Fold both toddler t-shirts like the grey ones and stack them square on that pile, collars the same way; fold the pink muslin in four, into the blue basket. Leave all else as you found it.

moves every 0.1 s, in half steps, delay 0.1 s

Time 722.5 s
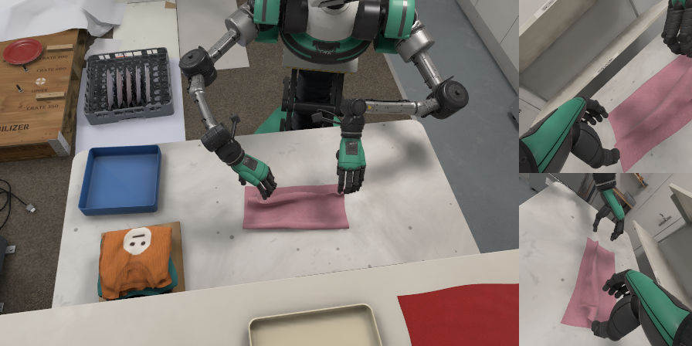C558 R504753393499600495596500470058t515511624i521583625m504584625r488583622l472586609e458718478 L568754398500598478504522598059t515491624i521416625m504416625r487416622l472413609e651726455

R506506493501532497500 L500516487507500501500
R506508493503530496500 L500516487506500499500
R505510491503530496500 L500514487508502498500
R505510491502530499500 L500514487508502498500
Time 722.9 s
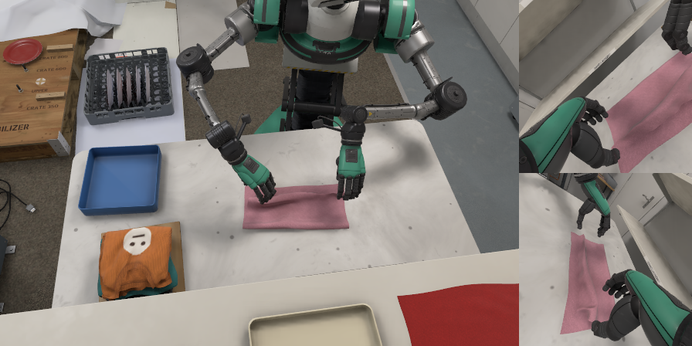C558 R505754391500600497586499449058t515511624i521583625m504584625r488583622l472586609e456718480 L568757395499599484504516599060t515491624i521416625m504416625r487416622l472413609e650727455

R506510490502532499500 L499514485506502499500
R506514490501532497500 L499516485507502501500e496496495
R506518490499530498500 L500514487507502501500
R506524488499530498500 L500514487506502499500
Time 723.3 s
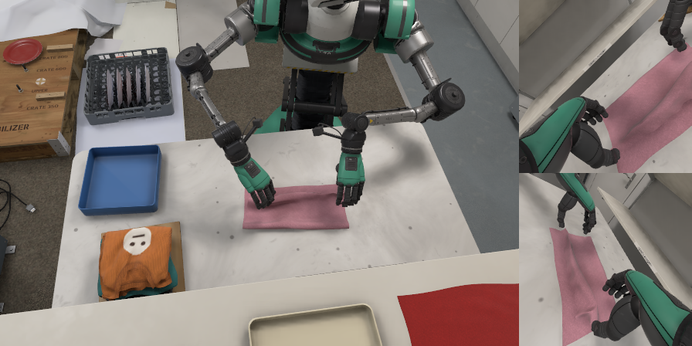C558 R506757389500600498571499430058t515511624i521583625m504584625r488583622l472586609e455719481 L568761392500599490506510599060t515491624i521416625m504416625r487416622l472413609e648727454

R506526488499532498500 L500514487506502499500
R508528489500528500500e502502499 L500514487506500499500
R506526490500524500500 L499510489506500499500
R505518491500518500500 L498508492504502500500
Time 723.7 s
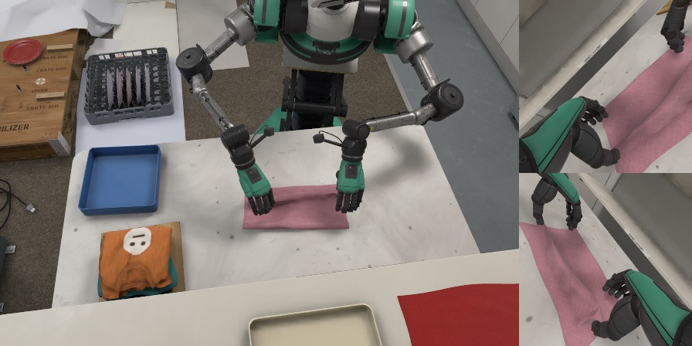C558 R508763387501600498554498416058t515511624i521583625m504584625r488583622l472586609e455721482 L568764389500600495507505600060t515491624i521416625m504416625r487416622l472413609e647727453

R503514496500512500500 L500504496
R502506499 L501502497
R502500499500502500500
R500498500
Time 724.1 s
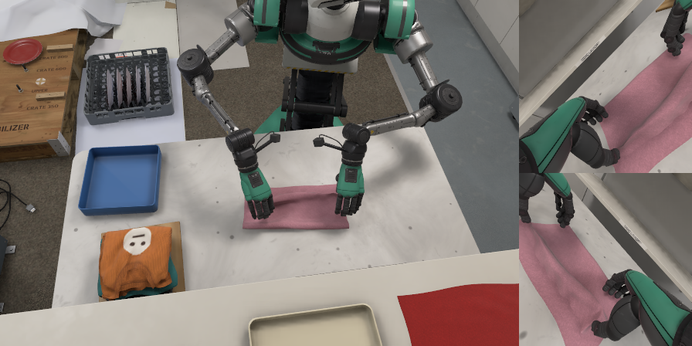C558 R508766385501600498545498411058t515511624i521583625m504584625r488583622l472586609e456721481 L568765387500600497508503600060t515491624i521416625m504416625r487416622l472413609e646727453

hold
hold
R500502500 L500500500
R500504500 L498502501
R498508501 L498506501
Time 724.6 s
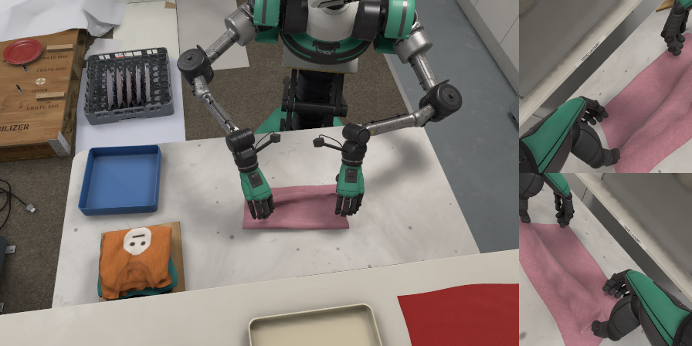C558 R508766385501600498545498411058t515511624i521583625m504584625r488583622l472586609e456722481 L568765387500600497508503600060t515491624i521416625m504416625r487416622l472413609e646727453

R496510500497500499500 L497508499
R496512500 L497510499
R496512500 L497508499503500501500
R498508501 L497506499
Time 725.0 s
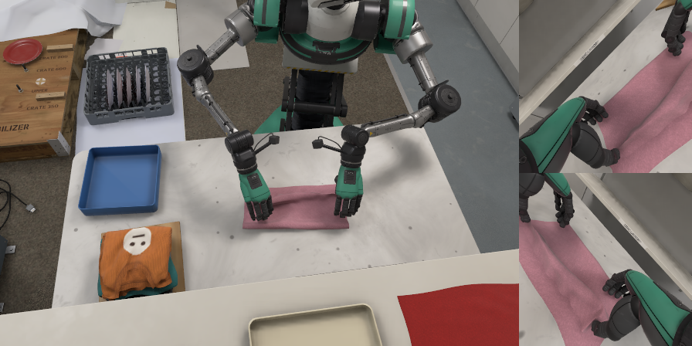C558 R508769385501600497545497411058t515511624i521583625m504584625r488583622l472586609e456722482 L567767387500600497508503600060t515491624i521416625m504416625r487416622l472413609e645728453

R498504501 L497504499500500500500
R498502501
hold
hold
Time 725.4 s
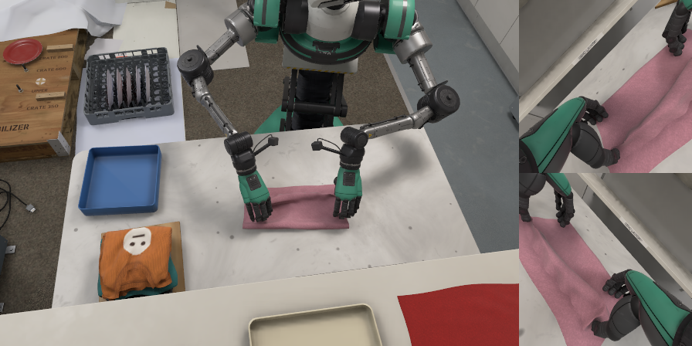C558 R507770385501600497545497411058t515511624i521583625m504584625r488583622l472586609e456723482 L567768387500600498508502600060t515491624i521416625m504416625r487416622l472413609e645728453

hold
R500500500
L500500500
R502502499
L501502502
R501502502 L501502502
R501502502 L500502500
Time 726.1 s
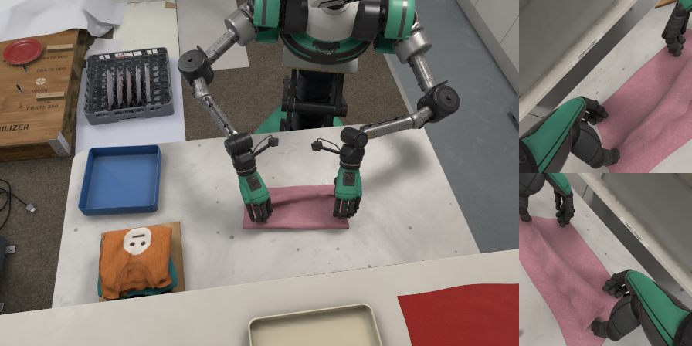C558 R507771385501600497545497411058t515511624i521583625m504584625r488583622l472586609e456723482 L567769387500600498508502600060t515491624i521416625m504416625r487416622l472413609e645729453

R500502500 L500502500
R500502500
R500504500 L500502500
hold
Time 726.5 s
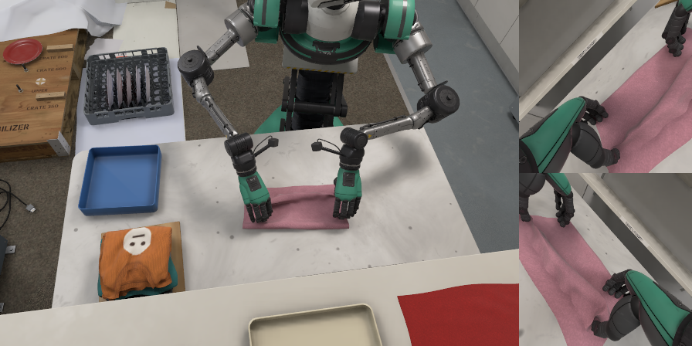C558 R507771385501600497545497411058t515511624i521583625m504584625r488583622l472586609e456723482 L567769387500600498508502600060t515491624i521416625m504416625r487416622l472413609e645729453

R500502500 L501502502
hold
Rt501499500
L500500500
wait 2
R501502502 L500500500
